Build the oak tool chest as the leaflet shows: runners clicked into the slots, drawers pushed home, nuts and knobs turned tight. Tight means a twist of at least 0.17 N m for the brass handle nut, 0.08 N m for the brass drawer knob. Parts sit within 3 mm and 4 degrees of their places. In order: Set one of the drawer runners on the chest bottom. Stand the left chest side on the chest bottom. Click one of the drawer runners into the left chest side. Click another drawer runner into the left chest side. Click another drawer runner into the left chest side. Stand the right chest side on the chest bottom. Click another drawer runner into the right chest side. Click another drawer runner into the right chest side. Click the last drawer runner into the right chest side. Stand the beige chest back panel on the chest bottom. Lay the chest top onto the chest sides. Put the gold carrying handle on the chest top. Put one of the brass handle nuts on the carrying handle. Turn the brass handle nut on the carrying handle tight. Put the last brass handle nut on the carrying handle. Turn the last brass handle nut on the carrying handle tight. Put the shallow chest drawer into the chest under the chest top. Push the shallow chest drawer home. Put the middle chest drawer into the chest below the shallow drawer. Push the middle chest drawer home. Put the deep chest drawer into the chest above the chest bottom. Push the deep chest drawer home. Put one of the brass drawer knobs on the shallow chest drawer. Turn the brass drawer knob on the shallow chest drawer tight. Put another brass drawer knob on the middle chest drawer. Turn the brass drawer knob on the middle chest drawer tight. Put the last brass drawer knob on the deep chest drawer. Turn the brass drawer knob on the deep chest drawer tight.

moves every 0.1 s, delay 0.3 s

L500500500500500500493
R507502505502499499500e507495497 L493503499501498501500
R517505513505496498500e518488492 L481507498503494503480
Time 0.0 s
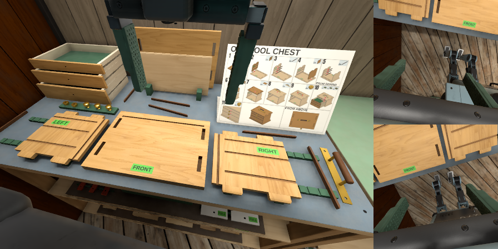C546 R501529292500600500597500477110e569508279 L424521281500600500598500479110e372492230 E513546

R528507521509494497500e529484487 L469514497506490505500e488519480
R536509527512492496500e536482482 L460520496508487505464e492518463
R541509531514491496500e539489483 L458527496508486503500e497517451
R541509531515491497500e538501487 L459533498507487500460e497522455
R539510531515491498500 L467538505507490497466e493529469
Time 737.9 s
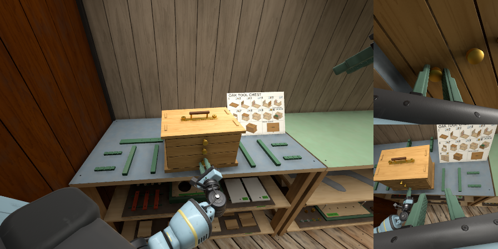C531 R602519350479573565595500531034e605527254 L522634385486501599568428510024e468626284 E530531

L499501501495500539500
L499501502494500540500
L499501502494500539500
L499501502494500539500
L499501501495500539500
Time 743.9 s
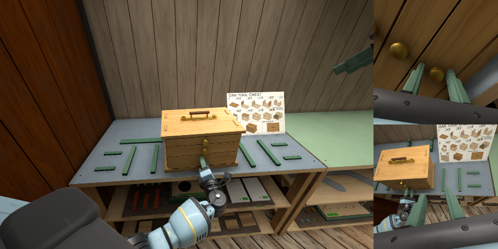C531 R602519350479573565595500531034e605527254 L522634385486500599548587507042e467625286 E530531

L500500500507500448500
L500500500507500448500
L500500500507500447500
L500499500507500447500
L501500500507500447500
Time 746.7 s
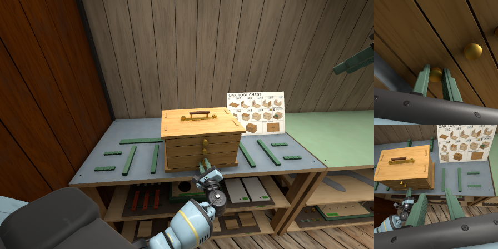C531 R602519350479573565595500531034e605527254 L522634385486500599579440512023e469626283 E530531

L499501501494500539500
L499501501494500539500
L498501502495500540500
L498501502495500540500
L498500501495500539500
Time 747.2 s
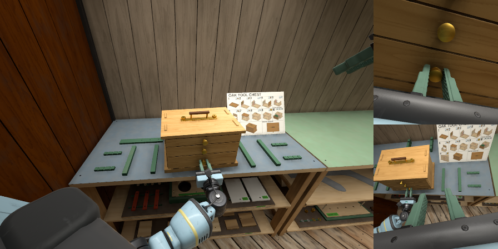C531 R602519350479573565595500531034e605527254 L522634385486500599599510514023e469626284 E530531

L498500501495500539500
L498500502495500539500
L499500502495500539500
L499500502495499539500
L498499502495500539500
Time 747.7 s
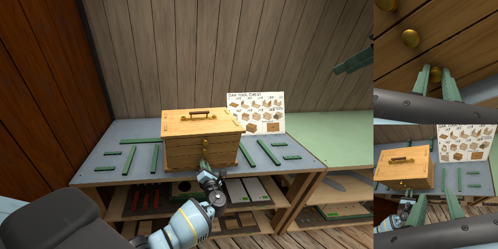C531 R602519350479573565595500531034e605527254 L522634385486500599566575509023e468626285 E530531

L498499501495500539500
L499499501495500540500
L500499502495500539500
L500498502495500539500
L500498501495500539500
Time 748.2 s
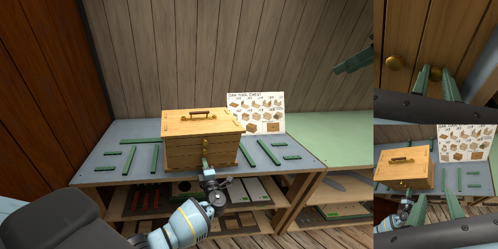C531 R602519350479573565595500531034e605527254 L522634385487500599499600500023e467625286 E530531

L500498501495500539500
L500498501495500539500
L500497502496500539500
L501497501496501538500
L501497501495501538500
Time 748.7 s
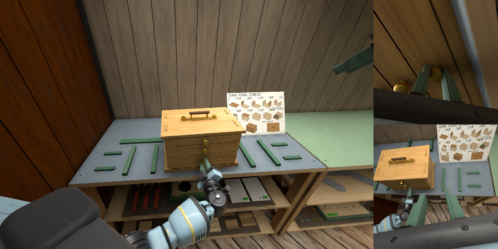C531 R602519350479573565595500531034e605527254 L522634385486501599432573490023e466625288 E530531

L501497501495501539500
L501497501496501539500
L502497502496501539500
L502497501496501539500
L501497501496501538500
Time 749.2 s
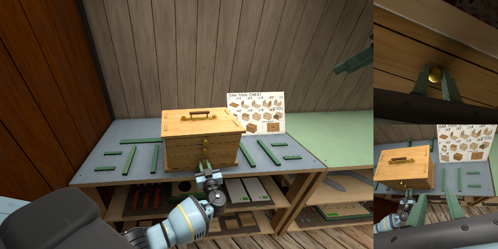C531 R602519350479573565595500531034e605527254 L521634385486502599401507486023e465625289 E530531

L501498501495501539500
L501498501495500539500
L501498501495500539500
L501498501495501539500
L501498501496501534500
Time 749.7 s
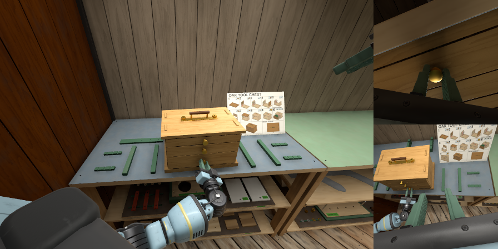C531 R602519350479573565595500531034e605527254 L521634385485501599422438489023e464624292 E530531

L502498501498501519500
hold
hold
L502498501500500500519
hold
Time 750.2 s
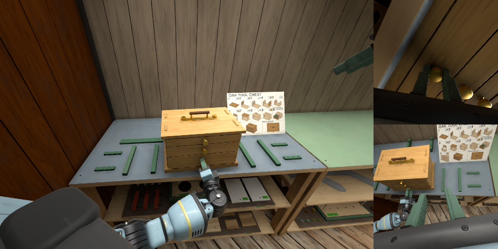C531 R602519350479573565595500531034e605527254 L521634385485501599465406495023e463623294 E530531

hold
hold
L500500500500501499500
L500500500502501484500
L500500500505500463500
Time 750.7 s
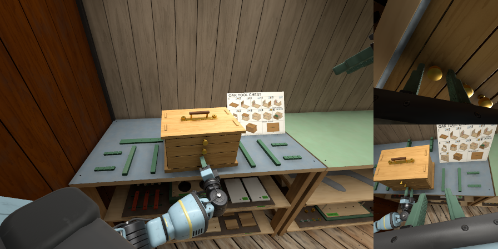C531 R602519350479573565595500531034e605527254 L521634386484501599465406495042e463622294 E530531

L500500499506499451500
L500500499507499448500
L500500500507500447500
L500499501507500447500
L500499500507500447500
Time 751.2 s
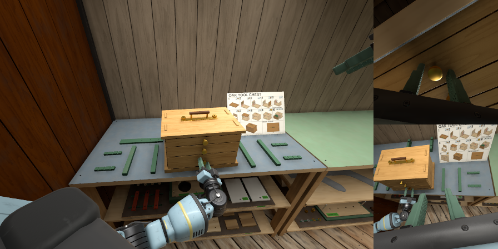C531 R602519350479573565595500531034e605527254 L521634386485502599421439489042e463623293 E530531

L500500499507499447500
L500500500507499448500
L500499500507499448500
L500500500507500447500
L501500500507500447500
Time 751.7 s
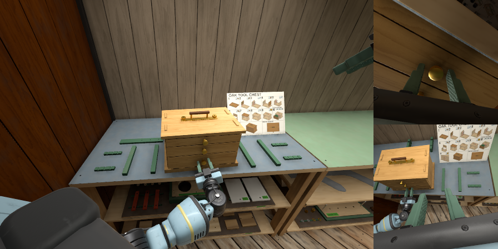C531 R602519350479573565595500531034e605527254 L522634385486501599407535487042e465625289 E530531

L500500500507499447500
L500500500507499448500
L500500500507500448500
L500500500507500447500
L500500500507499447500
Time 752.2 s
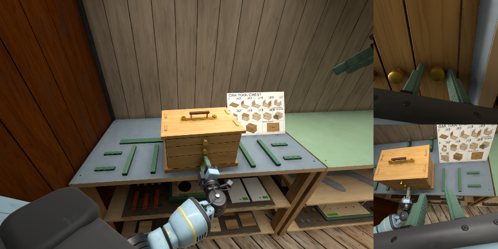C531 R602519350479573565595500531034e605527254 L522633386486500599479598497042e467625286 E530531

L500500500507499448500
L501500500507500448500
L500500500507500447500
L500500500506500447500
L501500500506500447500
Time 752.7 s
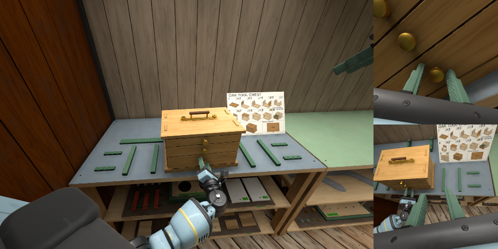C531 R602519350479573565595500531034e605527254 L522634386486500599570571510042e469626285 E530531

L501500500507500447500
L500500500507500448500
L499500500507500447500
L500500499507500448500
L501500499505500463500
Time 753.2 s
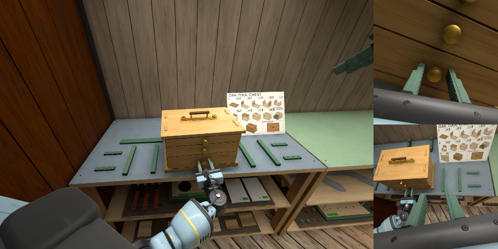C531 R602519350479573565595500531034e605527254 L522634386486501599597478514042e470626283 E530531

L500500500502500484500
hold
hold
hold
L499501500500500501500
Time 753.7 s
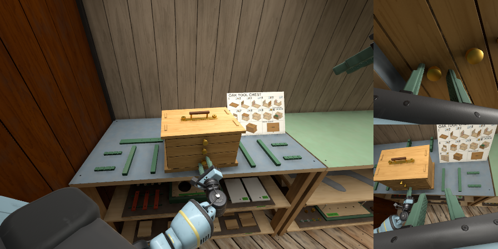C531 R602519350479573565595500531034e605527254 L522634385486501599564424509042e470626282 E530531

L498501499500499502460
L498501499500499501460
L500500500500500500464
hold
hold
L500501501
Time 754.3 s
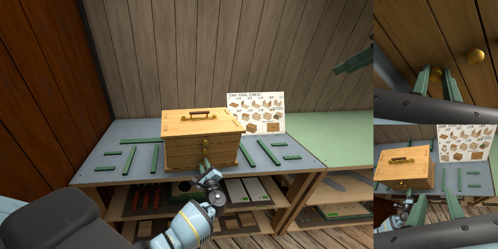C531 R602519350479573565595500531034e605527254 L522634385486500599565425510024e470626282 E530531

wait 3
L500501502
hold
L500500502498500512500
L500500501496500528500
L499500501495500537500
L499501502494500539500
L499501501494500539500
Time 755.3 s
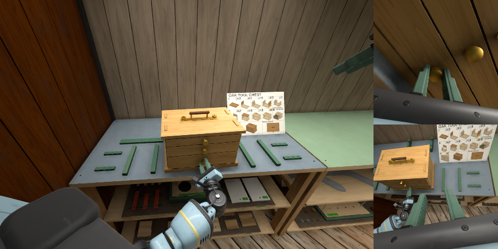C531 R602519350479573565595500531034e605527254 L522634385485500599574434511023e470626282 E530531

L499501501495500539500
L499501502495500539500
L499501502494500539500
L498501502494500540500
L500500500501500495500
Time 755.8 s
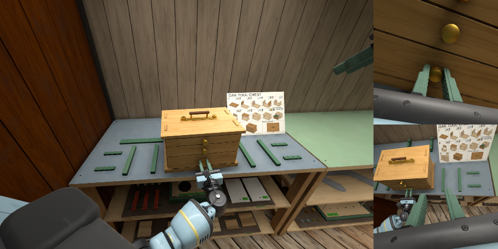C531 R602519350479573565595500531034e605527254 L522634385486500599599501514023e470626283 E530531

hold
hold
hold
hold
L500500500499500505500
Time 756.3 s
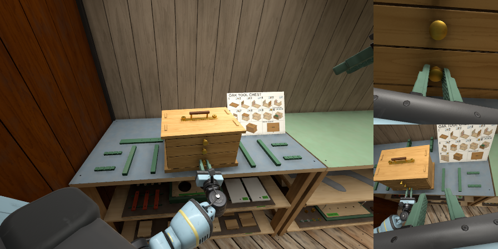C531 R602519350479573565595500531034e605527254 L522634385486500599597518514024e470626283 E530531

L500500500499500510500
L500500500499500508500
hold
L500500500500500501500
hold
L500500500500500501500
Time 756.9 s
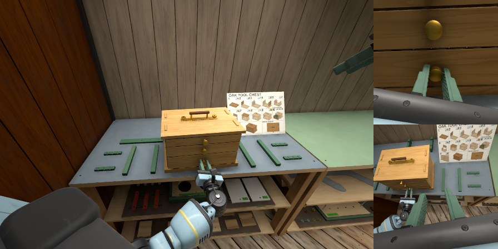C531 R602519350479573565595500531034e605527254 L522634385486500599595528513024e469626283 E530531

L500500500499500506500
L500500500499500511500
L500500500499500508500
hold
hold
L500500500499500506500
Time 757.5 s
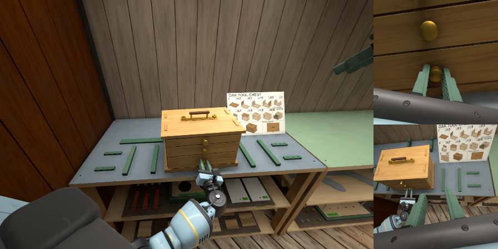C531 R602519350479573565595500531034e605527254 L522634385486500599592537513023e469626283 E530531

L500500500499500511500
L500500500499500508500
hold
hold
hold
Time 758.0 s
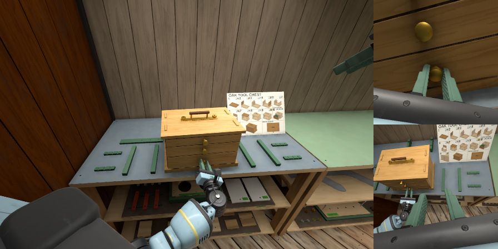C531 R602519350479573565595500531034e605527254 L522634385486500599588546512023e469626284 E530531

L500500502
L500500503
L499500505
L499500507
L500500501
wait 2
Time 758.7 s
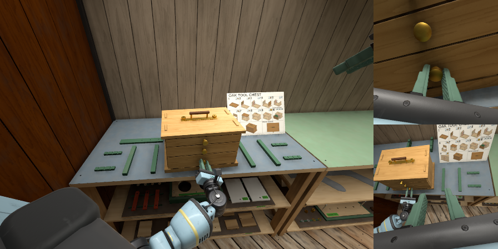C531 R602519350479573565595500531034e605527255 L522634386486500599587547512023e469626284 E530531

hold
hold
hold
L500500501500500500519
hold
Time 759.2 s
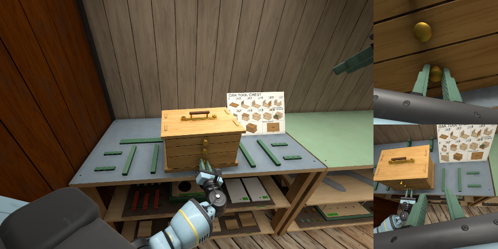C531 R602519350479573565595500531034e605527254 L522634386486500599587547512023e469626284 E530531

hold
hold
hold
hold
L501500490
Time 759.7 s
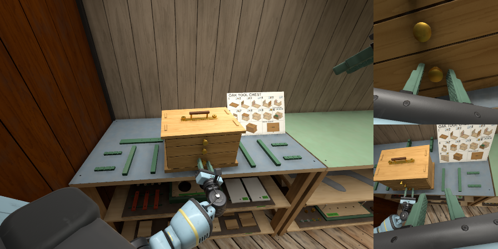C531 R602519350479573565595500531034e605527254 L522634386486500599587547512042e469626284 E530531

L502499480500500501504
L504496471
L504491467500499500509
L504488466
L504485468500500500505
L503487474
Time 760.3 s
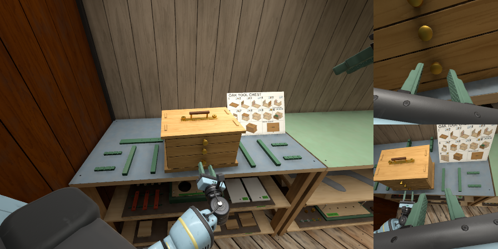C531 R602519350479573565595500531034e605527254 L523633376486500599587548512053e468628278 E530531

L502490480
L501494489
hold
hold
hold
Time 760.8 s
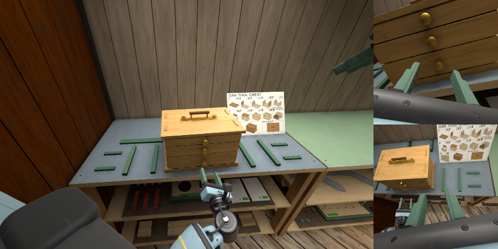C531 R602519350479573565595500531034e605527254 L525626362486501599587548512060e467631268 E530531

hold
hold
hold
hold
hold
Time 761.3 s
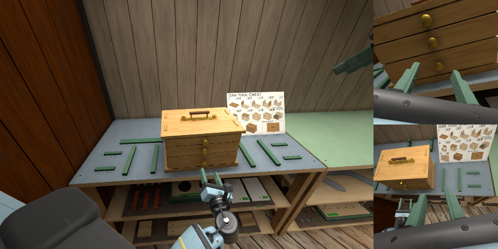C531 R602519350479573565595500531034e605527254 L525626362486500599587548512060e467631267 E530531

hold
hold
hold
hold
hold
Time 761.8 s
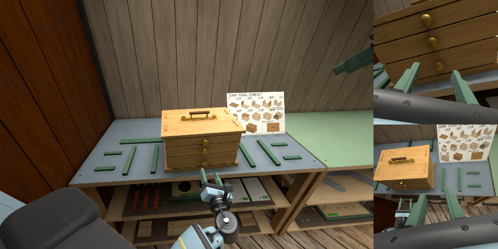C531 R602519350479573565595500531034e605527254 L525626362486500599587548512060e467631267 E530531

done
